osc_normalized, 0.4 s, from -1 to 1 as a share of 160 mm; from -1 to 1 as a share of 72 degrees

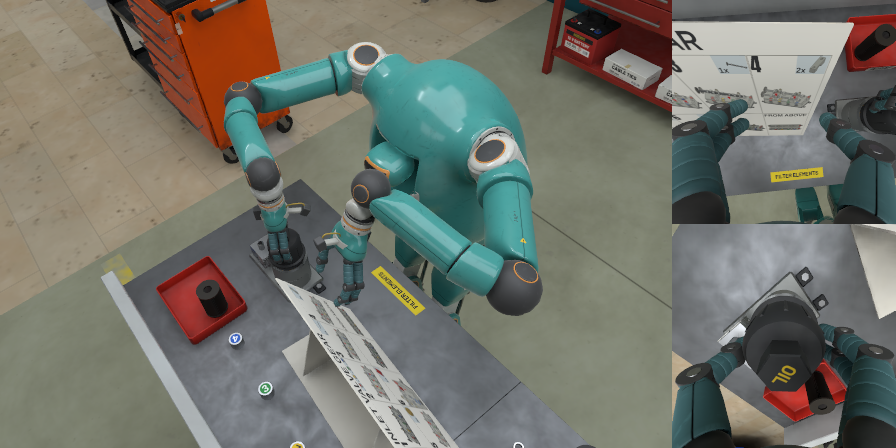R 439 -33 141, -1 1 -100, 53 85 0, 71, tips 0 -45 145, 12 43 146, -12 43 146. L 441 203 247, 47 -4 -88, -8 -100 0, 79, tips 0 49 145, 12 -47 147, -12 -48 146. Base. Camera 716 828 1202, -29 -59 -75, -83 55 -11

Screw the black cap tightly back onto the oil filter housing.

[0.002, 0.001, -0.046, 0.000, 0.000, 0.000, 0.11, 0.000, 0.000, 0.000, 0.000, 0.000, 0.000, 0.000, 0.000, 0.000, 0.000, 0.000, 0.000, 0.000, 0.000, 0.000, -0.27, 0.000, 0.000, 0.000, 0.000, 0.000, 0.000, 0.000, 0.000, 0.000, 0.000, 0.000, 0.000]
